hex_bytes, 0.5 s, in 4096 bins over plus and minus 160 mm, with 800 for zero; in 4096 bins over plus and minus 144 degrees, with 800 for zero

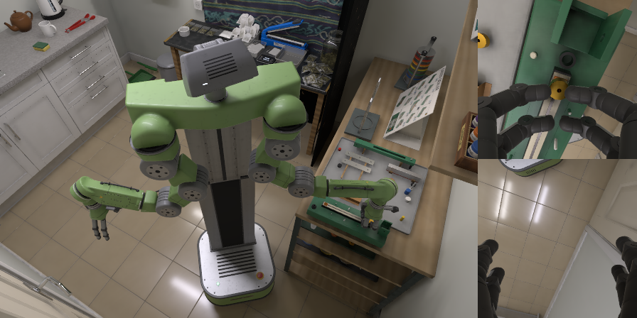R -594 1198 617, 0 100 0, -14 0 -99, 126, tips 18 -74 147, 18 74 147, -18 74 147, -18 -74 147. L 510 1258 629, 1 100 0, -21 0 -98, 12, tips 18 14 129, 18 -14 131, -18 -10 130, -18 10 130. Base. Camera 1341, -3 79 62, 100 4 0

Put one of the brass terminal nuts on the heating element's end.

80080080080080080000080080080080080080080080080080080080085075280A7FC7FEAB5EB1800800800800800800800800800800800800800800800
